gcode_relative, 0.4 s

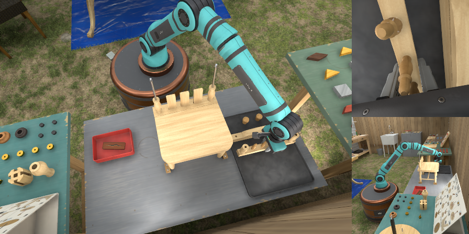R 757 -616 43, 0 0 -100, -40 92 0, 27. Base. Camera 460 -1000 970, -13 45 -88, 98 18 -6

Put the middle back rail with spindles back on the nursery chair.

G91 G1 X-0.6 Y0.0 Z90.6 A0.0 B0.0 C0.0 S17.7
